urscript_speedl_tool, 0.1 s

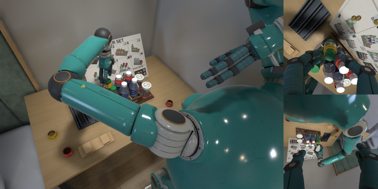R 208 251 325, -62 78 9, -46 -28 -84, 126, tips 0 -75 146, 12 74 147, -12 74 147. L -132 585 625, 0 100 0, 21 0 98, 50, tips 0 34 145, 12 -33 147, -12 -33 147. Base. Camera 775, 6 75 66, 100 -9 0

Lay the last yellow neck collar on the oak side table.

speedl(in_tool([0.000, 0.000, 0.000, 0.00, 0.00, 0.00]), a=5) # right
rq_move(0) # right
set_thumb([0.000, 0.000, 0.000]) # right
set_index([0.000, 0.000, 0.000]) # right
set_middle([0.000, 0.000, 0.000]) # right
speedl(in_tool([0.009, -0.001, 0.096, 0.00, 0.00, 0.00]), a=5) # left
rq_move(153) # left
set_thumb([0.000, 0.000, 0.000]) # left
set_index([0.000, 0.000, 0.000]) # left
set_middle([0.000, 0.000, 0.000]) # left
set_base([0.000, 0.000, 0.00])
